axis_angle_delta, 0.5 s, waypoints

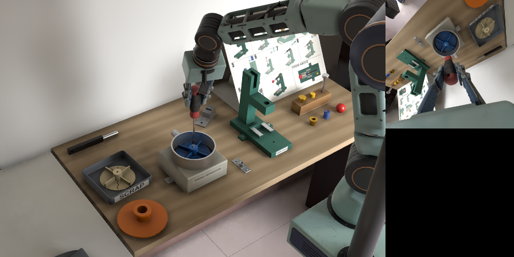R 504 145 1053, 35 -14 -93, 37 93 0, 32. Base. Camera -466 935 1949, 61 -49 -63, -61 -79 3

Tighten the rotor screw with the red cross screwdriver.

position: 0.0 -0.6 0.1; rotation: -0.01 0.01 1.00 48.3; gripper: 0.0
base: 0.0 0.0 0.0
